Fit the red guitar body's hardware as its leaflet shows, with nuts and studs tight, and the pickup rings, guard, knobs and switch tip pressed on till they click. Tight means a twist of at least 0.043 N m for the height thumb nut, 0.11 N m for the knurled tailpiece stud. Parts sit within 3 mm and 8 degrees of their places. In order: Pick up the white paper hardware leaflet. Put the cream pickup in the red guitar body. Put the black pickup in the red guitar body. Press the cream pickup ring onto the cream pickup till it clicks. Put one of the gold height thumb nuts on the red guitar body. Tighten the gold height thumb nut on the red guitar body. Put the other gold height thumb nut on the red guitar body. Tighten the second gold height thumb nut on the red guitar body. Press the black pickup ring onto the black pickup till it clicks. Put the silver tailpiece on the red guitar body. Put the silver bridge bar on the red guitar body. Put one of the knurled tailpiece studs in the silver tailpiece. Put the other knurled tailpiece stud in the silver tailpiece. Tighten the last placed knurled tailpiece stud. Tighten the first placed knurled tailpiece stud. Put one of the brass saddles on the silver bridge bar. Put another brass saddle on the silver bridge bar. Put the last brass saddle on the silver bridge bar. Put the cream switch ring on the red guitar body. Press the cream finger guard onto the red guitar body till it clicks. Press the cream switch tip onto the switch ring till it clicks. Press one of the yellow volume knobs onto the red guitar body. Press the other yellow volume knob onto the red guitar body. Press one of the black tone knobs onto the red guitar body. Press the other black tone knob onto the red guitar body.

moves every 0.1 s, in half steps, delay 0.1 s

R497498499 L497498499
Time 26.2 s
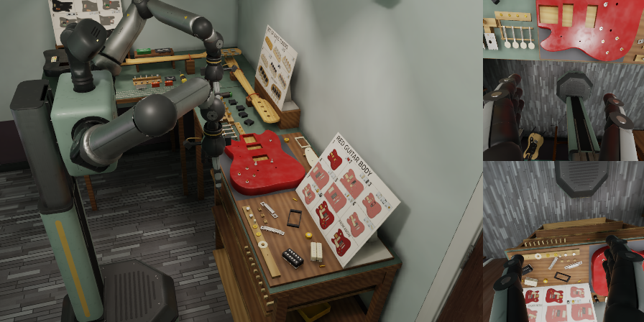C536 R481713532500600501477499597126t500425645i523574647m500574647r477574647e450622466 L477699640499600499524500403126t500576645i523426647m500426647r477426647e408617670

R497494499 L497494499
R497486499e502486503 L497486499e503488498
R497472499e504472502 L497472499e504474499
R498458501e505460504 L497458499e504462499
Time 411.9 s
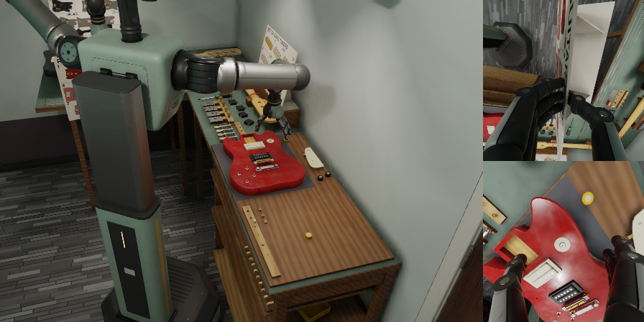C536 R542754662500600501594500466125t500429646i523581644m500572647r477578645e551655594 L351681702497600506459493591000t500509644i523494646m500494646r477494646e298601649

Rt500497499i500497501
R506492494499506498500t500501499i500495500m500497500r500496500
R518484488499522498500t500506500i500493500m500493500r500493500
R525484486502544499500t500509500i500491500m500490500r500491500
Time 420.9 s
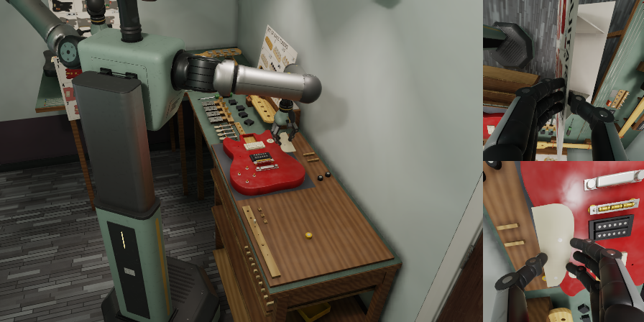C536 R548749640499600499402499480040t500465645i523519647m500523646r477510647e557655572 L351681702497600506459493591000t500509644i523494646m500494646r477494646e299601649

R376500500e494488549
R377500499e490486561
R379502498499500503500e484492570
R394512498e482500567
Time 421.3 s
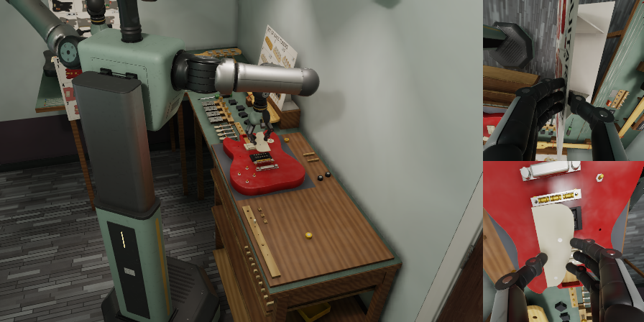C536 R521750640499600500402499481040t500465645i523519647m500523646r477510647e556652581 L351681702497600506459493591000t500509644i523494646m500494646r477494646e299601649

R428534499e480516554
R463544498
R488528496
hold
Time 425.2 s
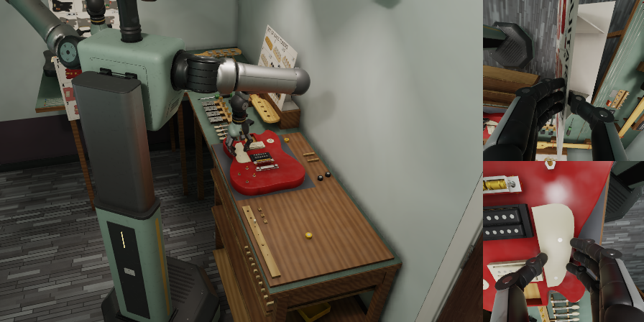C536 R503763637499600499404499473040t500465645i523519647m500523646r477510647e551659592 L350681702497600506459493591000t500509644i523494646m500494646r477494646e299601649

hold
Rt500506499i500497499
R499504498t500504499i500500499m500501500r500499499
R499512498498500501500t500500499i500509500m500508501r500512500
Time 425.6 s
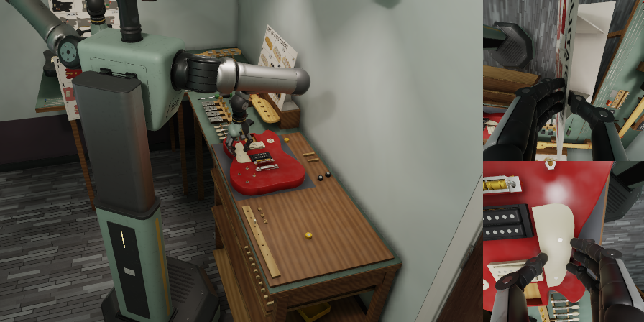C536 R503763637499600499404499473040t500465645i523519647m500523646r477510647e551659592 L350681702497600506459493591000t500509644i523494646m500494646r477494646e299601649

R499514498t500496500i500516500m500513501r500524500
Rt500495501i500517501m500513501
Rt500494501i500512500m500508500r500520500
R501512497i500505500r500519500
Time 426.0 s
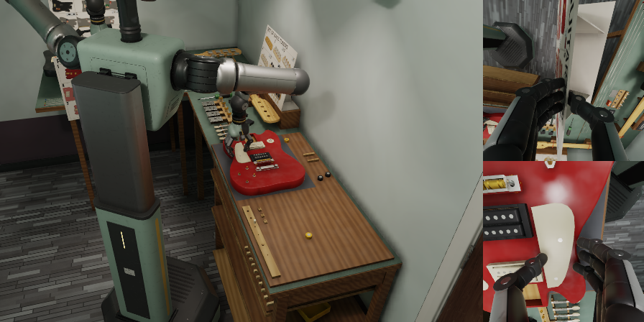C536 R503763637499600499404499473049t500465644i523530647m500532647r477522646e551659593 L350681702497600506459493591000t500509644i523494646m500494646r477494646e299601649

Rt500493502r500517500
Rt500493502r500506500
Rt500492502r500498500
R503510498t500492502r500495500
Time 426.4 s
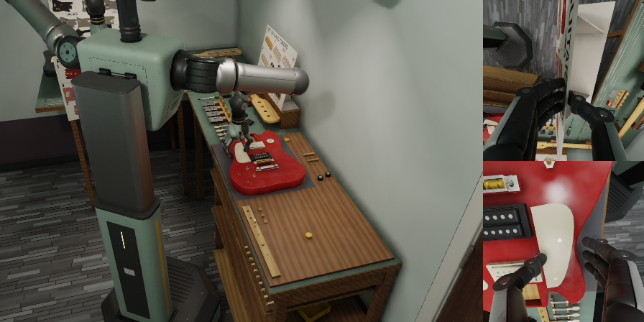C536 R502763637500600499404500473056t500464644i523537647m500537647r477543646e551659593 L350681702497600506459493591000t500509644i523494646m500494646r477494646e299601649

R503502498t500492502
R503490498t500491502
R503476498
R503464498r500499500
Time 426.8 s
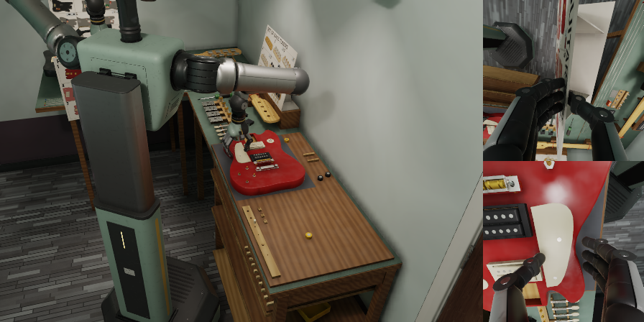C536 R502762637499600498404499473060t500460646i523537647m500537647r477539646e551659593 L350681703497600506459493591000t500509644i523494646m500494646r477494646e299601649

R499462496t500501499
R499466496t500504499
R501476497t500505499
hold
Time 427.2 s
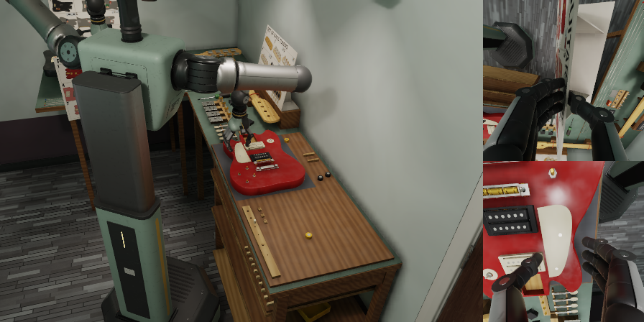C536 R502755637498600498404498473063t500457646i523537647m500537647r477538647e552655591 L350681702497600506459493591000t500509644i523494646m500494646r477494646e299601649

hold
hold
hold
Rt500497501i500506501m500503501r500505501
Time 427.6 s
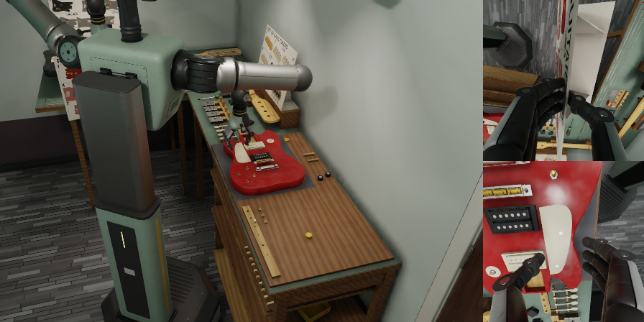C536 R503754637498600498404498473060t500460645i523537647m500537647r477538647e553655591 L351681703497600506459493591000t500509644i523494646m500494646r477494646e299601649

Rt500487503i500523501m500513502r500523501
Rt500475503i500544495m500526502r500544495
Rt500472500i500551486m500531499r500550487
Rt500475497m500523497r500533488
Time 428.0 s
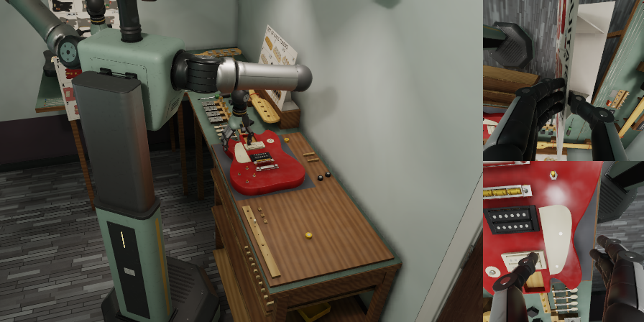C536 R503754637498600498404498473095t500444648i523570647m500556649r477570646e553655591 L350681702497600506459493591000t500509644i523494646m500494646r477494646e299601649

Ri500518490r500517490
Ri500510492r500512491
Rt500497499i500508494
R499498496m500499500r500506495
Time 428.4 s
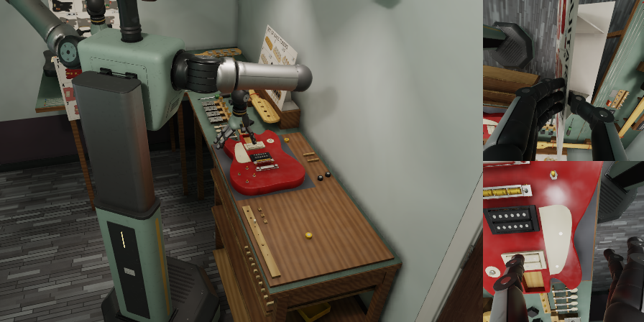C536 R503754637498600498404498473126t500425645i523598633m500573646r477599632e553655591 L351681702497600506459493591000t500509644i523494646m500494646r477494646e299601649

R502490482t500504500m500495500
R507482460t500507500m500492500 Lt500478488i500514493
R511486433501500502500t500510500m500491500
R512498413t500510499m500490500
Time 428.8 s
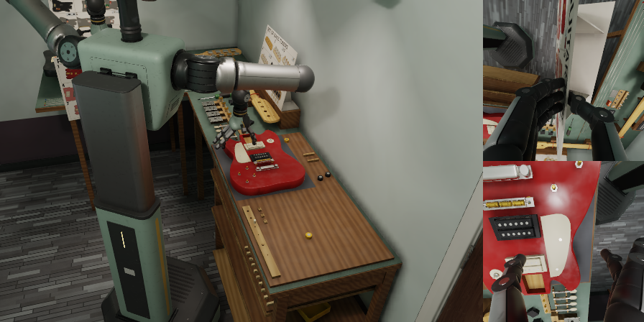C536 R503752632498600498404498472119t500430646i523603629m500566647r477602629e554654588 L350681703497600506459493591000t500509644i523494646m500494646r477494646e299601649

R513506403499500503500t500509499m500490500
R514508405499500503500t500507499m500489500
R514510405t500507500m500489500
R513508406499500503500t500507500m500489500
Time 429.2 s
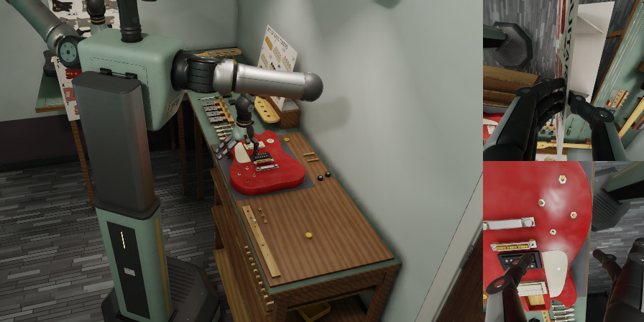C536 R506753614497600498404496473098t500440645i523603629m500555647r477602629e558653569 L351681702497600506459493591000t500509644i523494646m500494646r477494646e299601649

R513508406t500507500m500489500
R513508406499500503500t500508500m500489500
R512510401t500509500m500488500
R513510403499502503500t500509500m500488500
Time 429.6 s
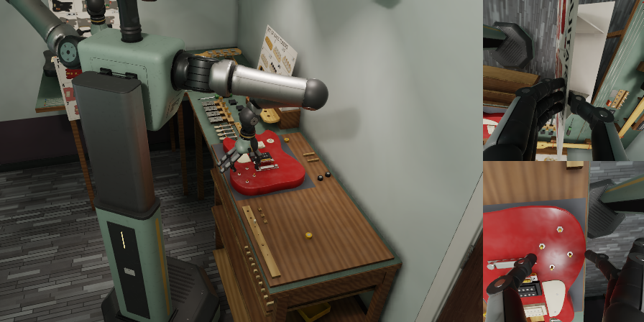C536 R509755594495600498404494473078t500447645i523603629m500542647r477602629e558648547 L351681702497600506459493591000t500509644i523494646m500494646r477494646e299601649

R513508406t500509500m500488500
R513508406499500503500t500509500m500488500e463456403
R511510404t500509500m500488500e455456405
R512508409502500503500t500509500m500495500
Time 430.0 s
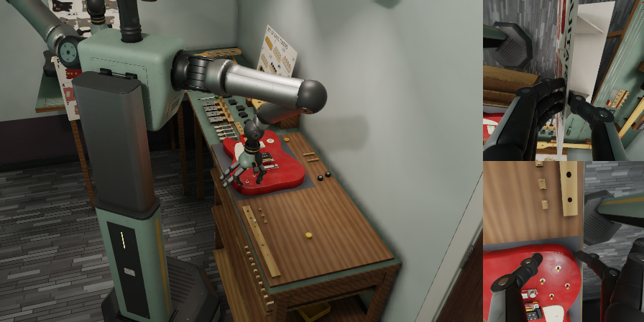C536 R512757570493600497404493473050t500458645i523603629m500526647r477602629e551639526 L351681702497600506459493591000t500509644i523494646m500494646r477494646e299601649

R513508406t500510500m500495500
R513510406499502503500t500511500m500496500
R513510406t500512500
R514510407499500503500t500513500e455460453
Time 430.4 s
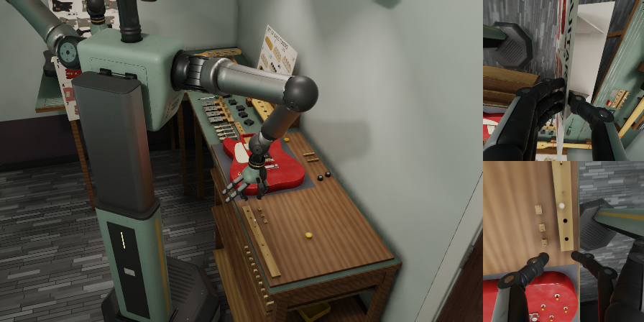C536 R515760550491600498404491474033t500469645i523603629m500519647r477602629e541629510 L351681702497600506459493591000t500509644i523494646m500494646r477494646e299601649

R511514421t500503499m500495499r500500501e466474467
R508522442t500501500m500500499e485490484
R504518466t500503500m500501500
Rt500504499m500499499
